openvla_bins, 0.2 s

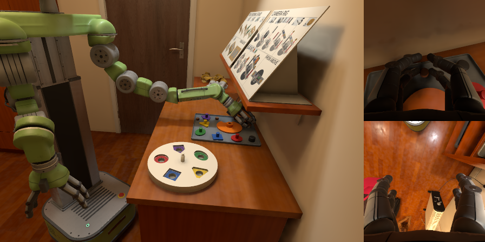R -374 255 622, -3 89 46, 97 -9 24, 126, tips 18 -74 147, 18 74 147, -18 74 147, -18 -74 147. L 373 7 1096, 75 66 0, -36 42 -83, 9, tips 18 12 146, 18 -13 146, -18 -17 147, -18 17 147. Base. Camera 551, 3 -89 -46

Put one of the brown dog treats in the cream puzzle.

128 128 128 128 128 128 255 128 128 128 128 128 128 128 128 128 128 128 128 108 128 100 128 135 132 25 128 128 128 128 128 128 128 128 128 128 128 128 128 128 128
